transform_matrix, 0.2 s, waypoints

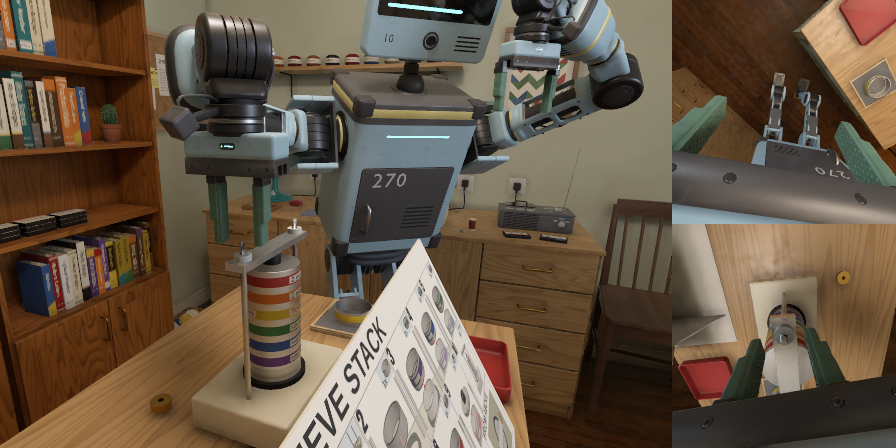R 573 -463 285, 0 0 -100, -51 -86 0, 41. L 339 136 456, 0 0 -100, 0 -100 0, 110. Base. Camera 1064 -498 421, -92 29 -25, 30 95 2
right matrix: 0.858 -0.513 -0.005 0.573 -0.513 -0.858 0.004 -0.463 -0.006 -0.001 -1.000 0.285; gripper: 0.041
left matrix: 1.000 0.000 0.000 0.339 0.000 -1.000 -0.001 0.136 0.000 0.001 -1.000 0.456; gripper: 0.110
base: 0.000 0.000 0.000

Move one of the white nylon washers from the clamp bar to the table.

right matrix: 0.858 -0.513 -0.005 0.573 -0.513 -0.858 0.004 -0.463 -0.006 -0.001 -1.000 0.273; gripper: 0.042
left matrix: 1.000 0.000 0.000 0.339 0.000 -1.000 0.000 0.136 0.000 0.000 -1.000 0.457
